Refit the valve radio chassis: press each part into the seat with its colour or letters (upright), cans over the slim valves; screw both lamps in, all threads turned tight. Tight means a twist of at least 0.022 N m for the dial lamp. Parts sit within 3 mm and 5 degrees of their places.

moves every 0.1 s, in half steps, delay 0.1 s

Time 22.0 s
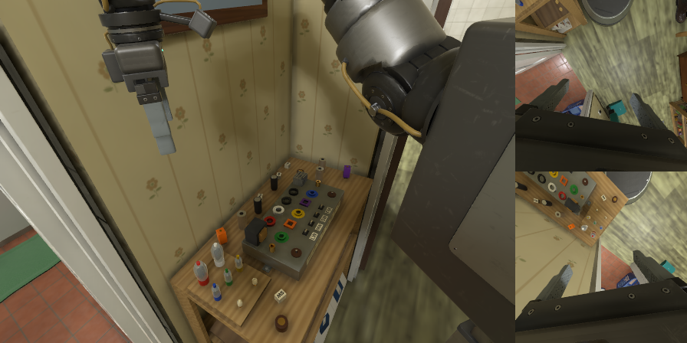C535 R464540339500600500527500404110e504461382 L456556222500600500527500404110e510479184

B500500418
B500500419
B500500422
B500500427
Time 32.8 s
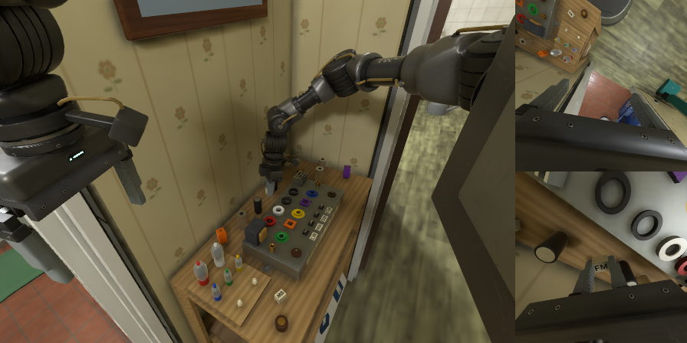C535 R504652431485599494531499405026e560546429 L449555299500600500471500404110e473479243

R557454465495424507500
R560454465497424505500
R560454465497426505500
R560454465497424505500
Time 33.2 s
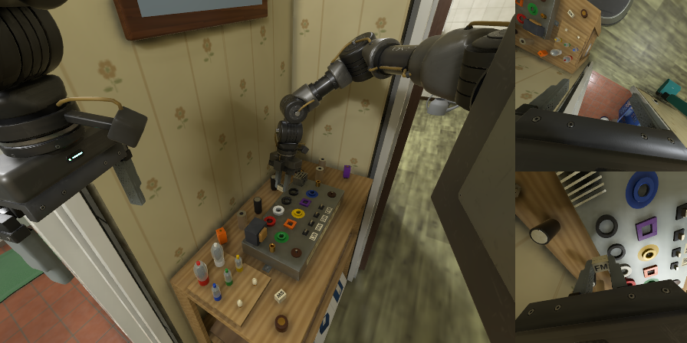C535 R514644424486598485572500430026e573537433 L449556299500600500471500404110e473479243

R561454466497424505500
R561456466496424504500
R561458466496424504500
R564464467497424505500e535478503
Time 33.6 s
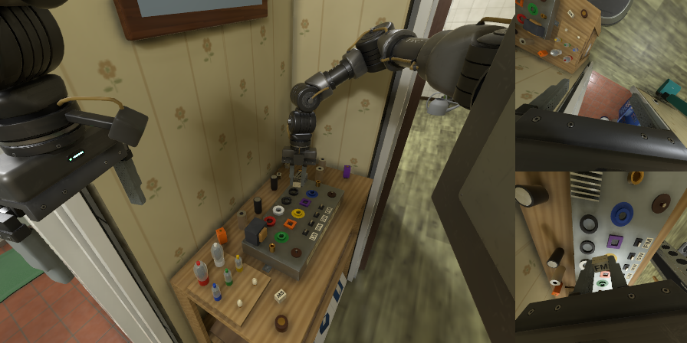C535 R527634417492597477598503478026e584532435 L449555299500600500471500404110e473479243

R568476465497424505500
R566502465497426505500
R560528471498426504500
R542552481500428506500
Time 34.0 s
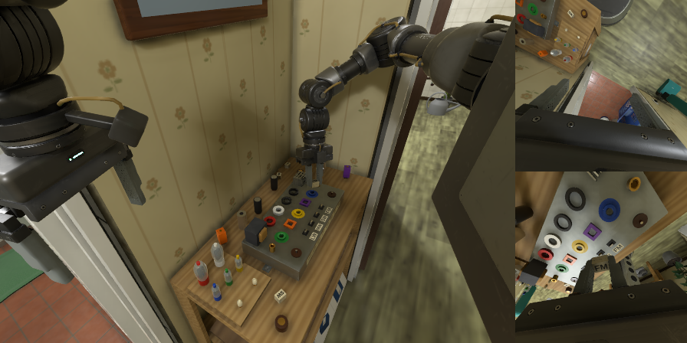C535 R543631409503596473592507538026e590529435 L449555299500600500471500404110e473479243

R525562489500432506500
R513560494500440506500
R506550497500452503500
R503536500500470503500
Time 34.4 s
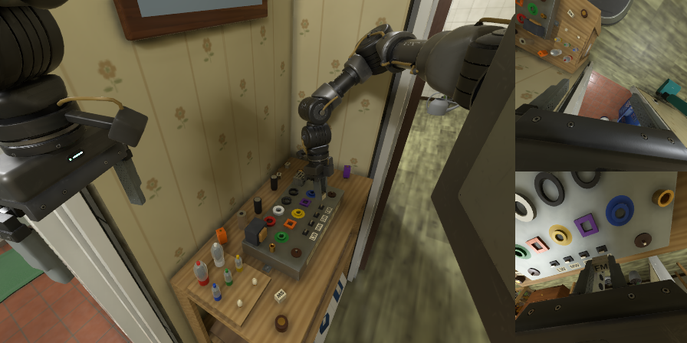C535 R548643407512596476565510576026e584533435 L449556300500600500471500404110e473479242

R501522501500484503500
R503510500
hold
hold
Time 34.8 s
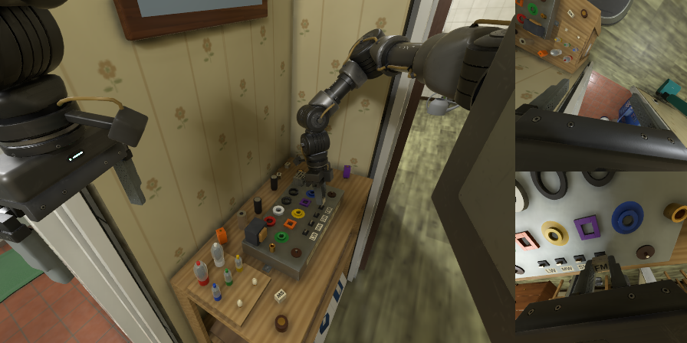C535 R548647407513597478556511582026e580536435 L449556299500600500471500404110e473479243

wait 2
R499506499
R500512497503498500500
R501510499
R501506499500500500500
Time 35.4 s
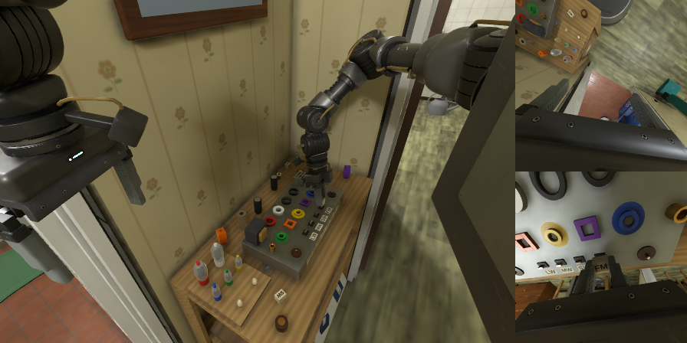C535 R548648407513597478556511582026e579536434 L449556299500600500471500404110e473479243

R503502497
R505502493
R502502490
R498502491503500500500
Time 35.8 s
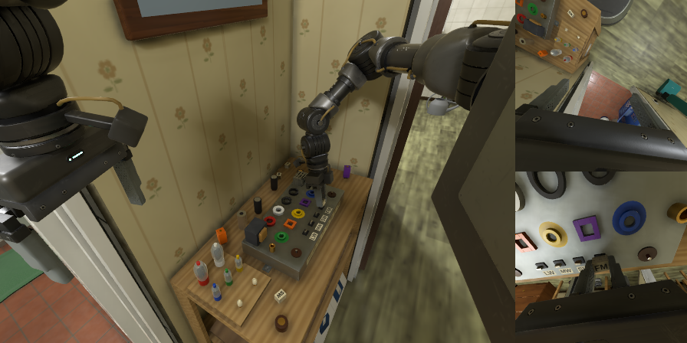C535 R548649407513597478556511582026e579537434 L449556299500600500471500404110e473479243

R497502494508500500500
R497502494514500504500
R499502496518500505500e507512499
R499502499518500505500
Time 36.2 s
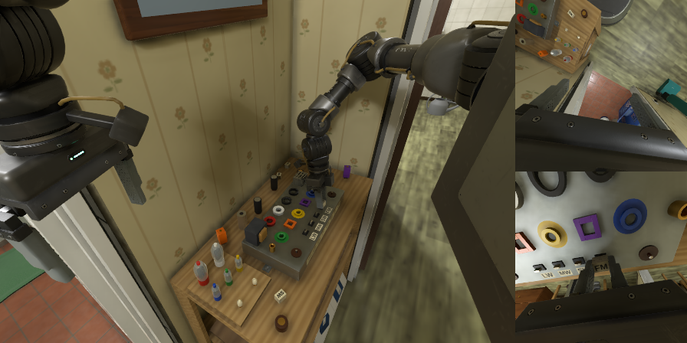C535 R548650406513598483556507583026e578537434 L449556300500600500471500404110e473479243

R500506500511500503500
R499508501
R499506501
hold
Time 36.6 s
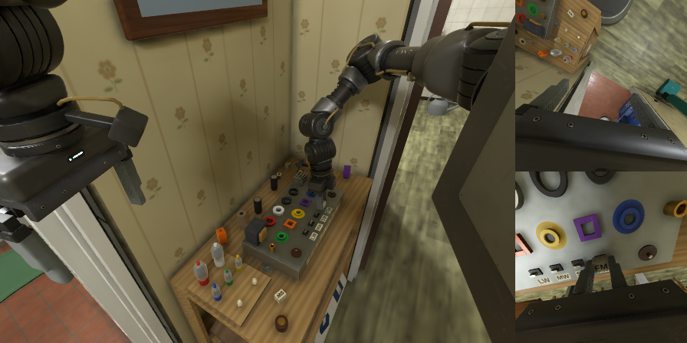C535 R548651406510599494556500583026e579539434 L449555299500600500471500404110e473479243

hold
R500510500
R500518500
R500526500
R500534500
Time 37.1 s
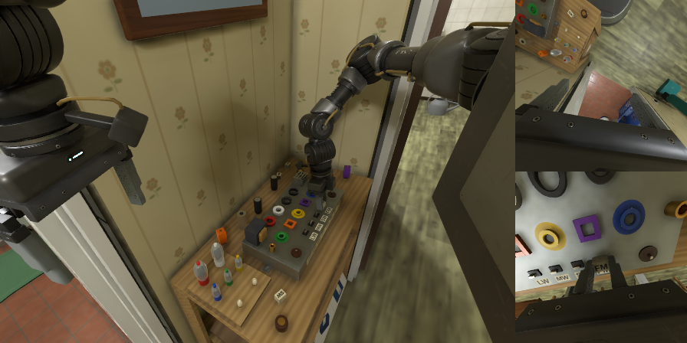C535 R548651406510599494556500583026e578539434 L449555299500600500471500404110e473479243

hold
hold
hold
R500534500
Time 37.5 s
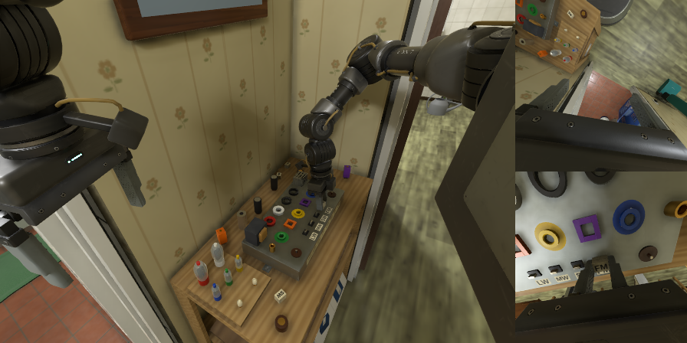C535 R548651406511599494556499583026e578540434 L449555298500600500471500404110e473479243

R500532500
R500516500
R500500500
R500496500
hold
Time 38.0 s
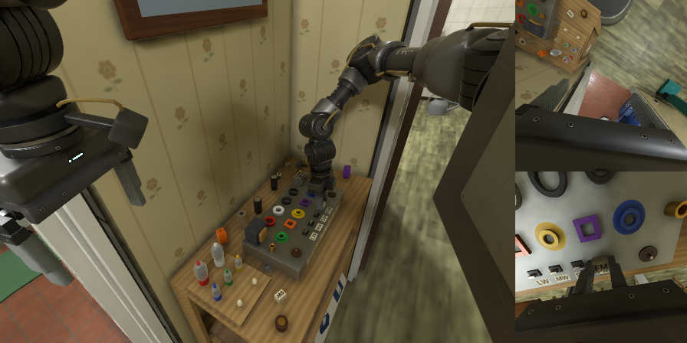C535 R548651406510599494556499583026e579540434 L449556299500600500471500404110e473479242

hold
hold
R499496501500500500510
R497498500500500500508
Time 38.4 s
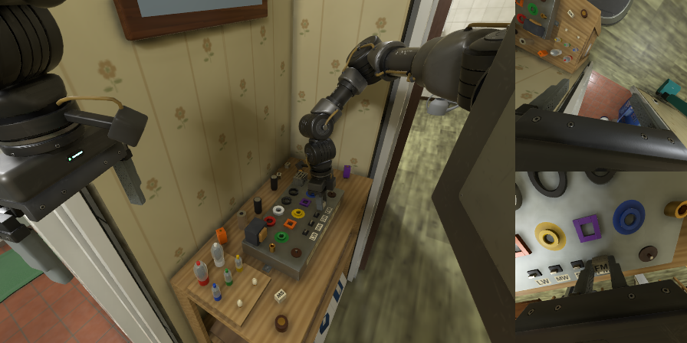C535 R548651406510599494556499583026e579540434 L449555299500600500471500404110e473479242

hold
R500498500
hold
hold
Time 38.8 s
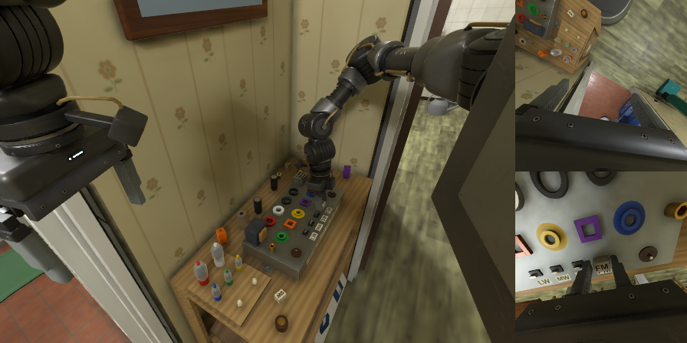C535 R548651406510599494556499583034e579539434 L449555299500600500471500404110e473479243

hold
hold
R500478497500498500500
R497456494500494500500
R486450478501484501500
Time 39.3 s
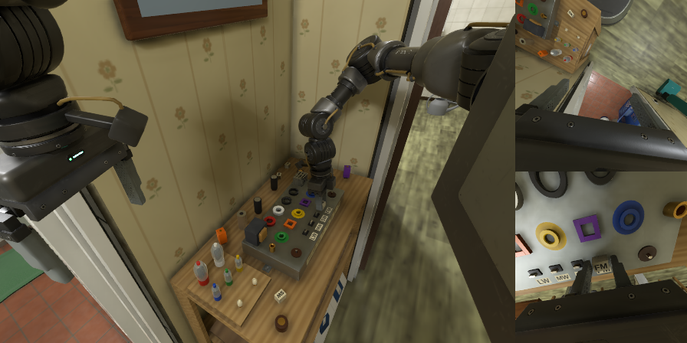C535 R548650406510599494555499583034e579539434 L449556300500600500471500404110e473479243

R474458456501474501500
R461470433500464503500
R451484418500460503500
R448498412501460501500
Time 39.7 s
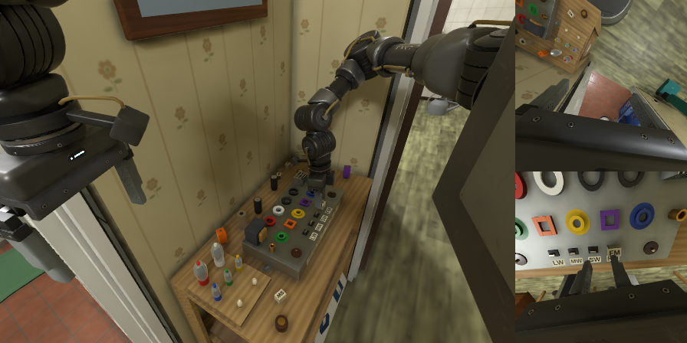C535 R544641398509599496540500592034e574536434 L449555299500600500471500404110e473479243

R448504412503460503500
R450506411501458504500e386520454
R450506411498458504500e391516447
R450508411498460504500
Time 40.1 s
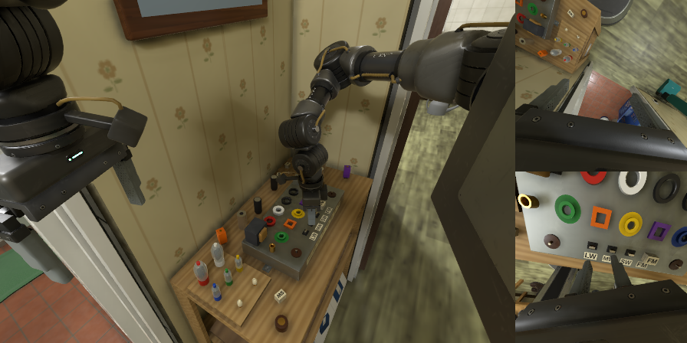C535 R533641380508600500511499599034e551541426 L449556299500600500471500404110e473479243

R447508411498458504500
R448508412498458504500
R447508411498458504500
R450512411498460504500
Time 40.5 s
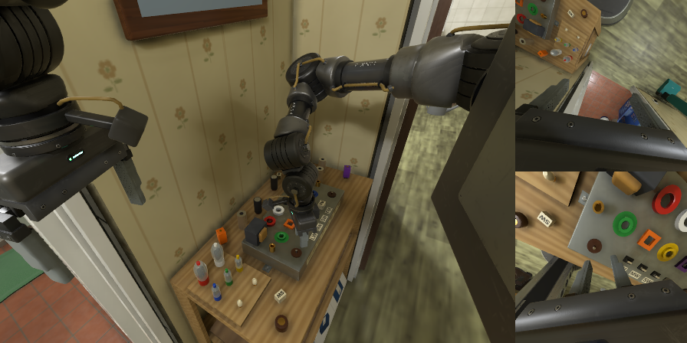C535 R523642363505600501485500599034e530545413 L449555299500600500471500404110e473479243

R451516412498460504500e428516417
R455526420498462504500
R458536430498464504500
R469544447498468504500
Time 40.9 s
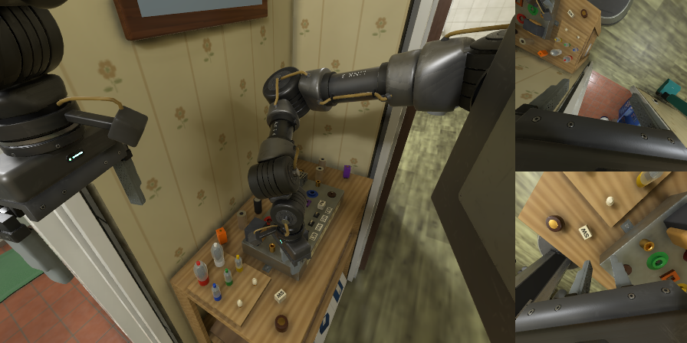C535 R513645345502600501456500590034e516549396 L449555299500600500471500404110e473479243

R481544466498474504500
R491536484499482501500
R497524494499490501500
R500512500
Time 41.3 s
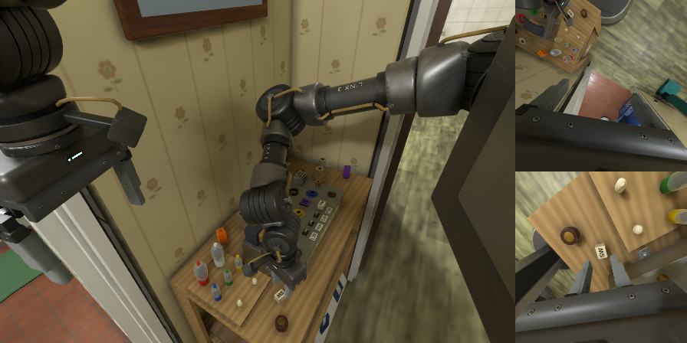C535 R507655335500600500437500578034e512555387 L449556299500600500471500404110e473479243

hold
R500500500500500500500
hold
R500500500
R494504500
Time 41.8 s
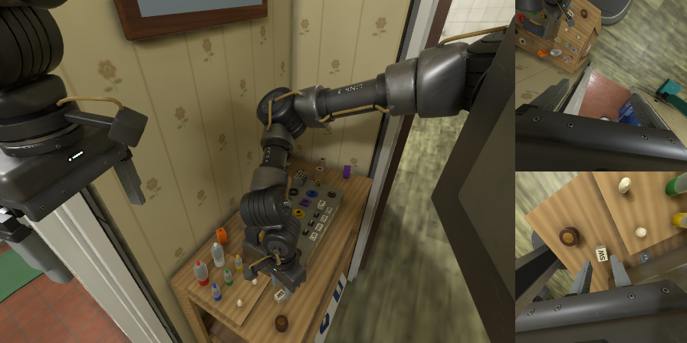C535 R507656335500600500436500577034e512556387 L449556299500600500471500404110e473479243

R490508498500502500500
R492516497
R497526500
R501532501
